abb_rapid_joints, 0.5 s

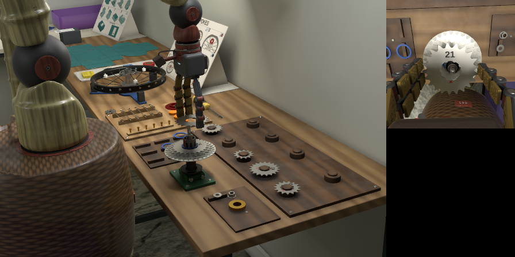R joints -8 -7 36 120 0 31 3, 392 55 984, 0 0 -100, 9 -100 0, 88. Torso joints 267. Camera -1 -1190 1487, 28 88 -38, 94 -32 -6
MoveAbsJ [-8.4,-7.2,36.3,120.0,0.3,30.9,3.0], vmax, fine, tool0;
g_MoveTo 87.8;
Set_torso [267.3];

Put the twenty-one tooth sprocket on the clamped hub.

MoveAbsJ [-7.9,-5.1,39.9,120.7,0.2,24.5,1.7], vmax, fine, tool0;
g_MoveTo 82.0;
